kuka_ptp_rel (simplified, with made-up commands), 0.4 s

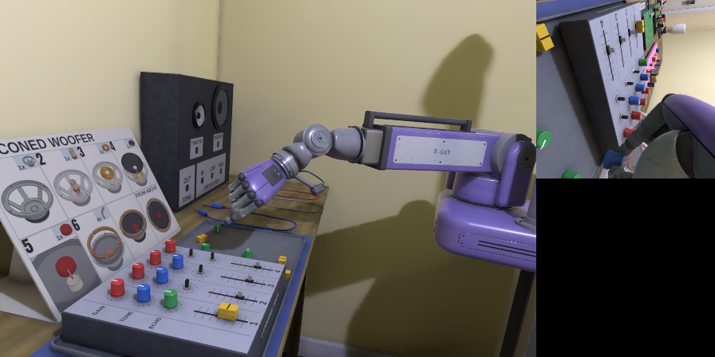R joints -44 91 24 20 -38 -83, 521 484 96, 69 14 -71, -20 98 -1, 0, tips 15 37 121, 16 63 122, 7 33 70, -8 29 64, -17 31 57. Torso joints 561. Camera 172 1071 332, 42 -88 -22, -89 -44 7

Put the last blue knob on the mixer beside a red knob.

PTP_REL {A1 -10.64, A2 -0.31, A3 64.9, A4 -44.57, A5 -4.30, A6 54.83}
GRIP(0.1)
